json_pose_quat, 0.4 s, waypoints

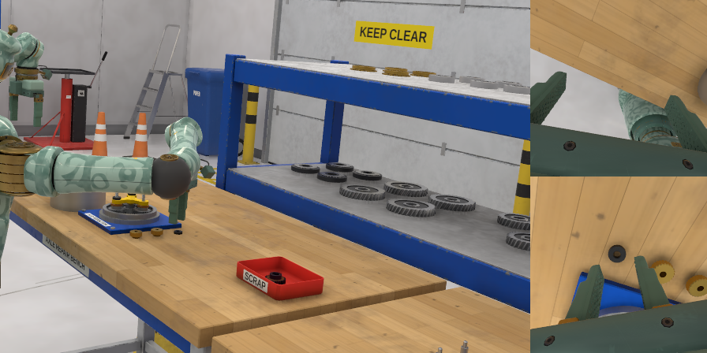R 537 -296 42, -1 1 -100, -94 -35 0, 36. L 510 337 198, 0 1 -100, 0 -100 -1, 110. Base. Camera -782 -1636 537, 76 62 -19, 64 -76 9
{"right": {"position": [0.537, -0.296, 0.042], "rotation": [0.002, -0.822, 0.570, 0.006], "gripper": 0.036}, "left": {"position": [0.510, 0.337, 0.198], "rotation": [0.003, -1.000, 0.000, 0.002], "gripper": 0.110}, "base": [0.000, 0.000, 0.000]}

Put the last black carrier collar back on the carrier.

{"right": {"position": [0.539, -0.300, 0.038], "rotation": [0.002, -0.822, 0.570, 0.003]}, "left": {"position": [0.510, 0.338, 0.198]}}
